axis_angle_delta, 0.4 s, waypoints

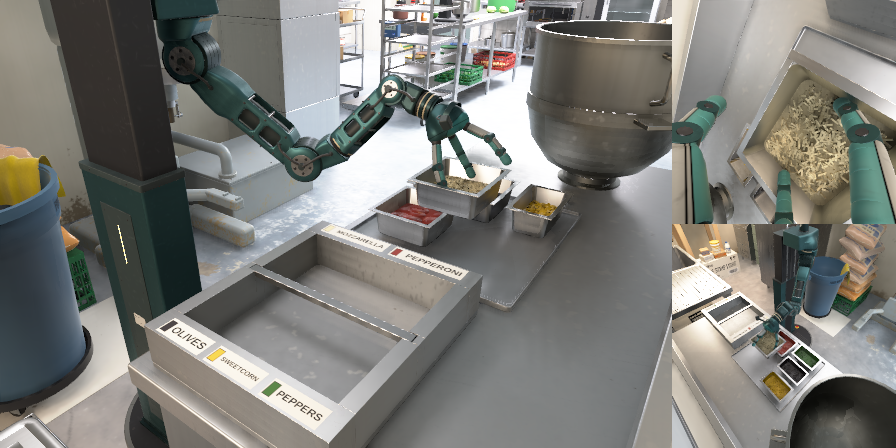R 296 -599 1041, 1 -58 -81, 0 81 -58, 135, tips 0 -81 152, 64 37 158, -63 37 156. Base. Camera -674 -988 1446, 70 54 -46, 61 -79 -1

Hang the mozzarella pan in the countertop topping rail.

position: -1.4 8.4 0.0; rotation: 0.92 -0.02 -0.39 0.5; gripper: 14.7; thumb: 0.0 0.0 0.0; index: 3.5 2.0 -2.3; middle: -3.6 2.1 -2.2
base: -0.1 0.0 0.0
